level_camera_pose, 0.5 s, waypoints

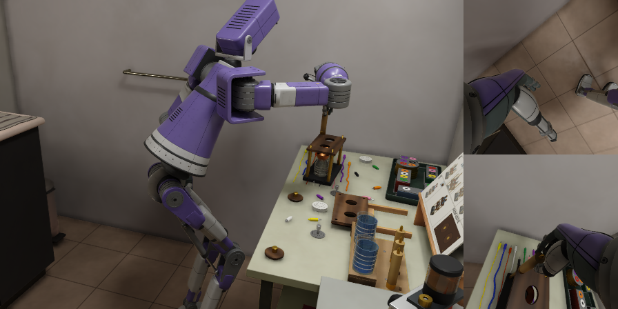R 447 499 1832, 0 100 0, 62 1 78, 15, tips 12 29 124, 24 61 125, 6 56 124, -10 42 56. L -199 1026 1923, -25 59 -76, -7 -80 -60, 96, tips 15 12 123, 21 -106 124, 4 -106 125, -13 -107 122. Base. Camera 1512, 2 37 93, 100 -5 0
R612625708500600500562501578015t500500500i500500500m500500500r500500500 L450757731475559424493420440096t500500500i500500500m500500500r500500500 B500500500

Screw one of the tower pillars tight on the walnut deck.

R611625709500600500600500499000t508519495i499493498m500495498r500501500
